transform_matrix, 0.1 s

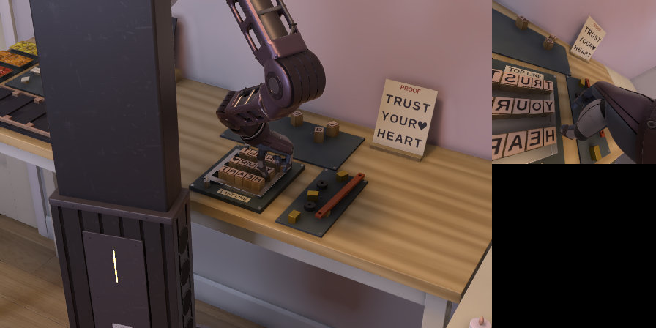R 119 -268 885, 0 0 -100, 60 -80 0, 21, tips 13 16 104, 13 62 106, 5 36 62, -9 34 55, -18 33 49. Base. Camera -1359 -616 1858, 81 23 -53, 27 -96 -1
matrix: 0.800 0.600 0.000 0.119 0.600 -0.800 0.003 -0.268 0.002 -0.002 -1.000 0.885; gripper: 0.021; thumb: 0.013 0.016 0.104; index: 0.013 0.062 0.106; middle: 0.005 0.036 0.062; ring: -0.009 0.034 0.055; little: -0.018 0.033 0.049
base: 0.000 0.000 0.000

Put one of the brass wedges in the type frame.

matrix: 0.941 0.340 0.002 0.115 0.340 -0.941 0.004 -0.325 0.003 -0.003 -1.000 0.878; thumb: 0.014 0.016 0.104; middle: 0.005 0.037 0.062; little: -0.018 0.033 0.050
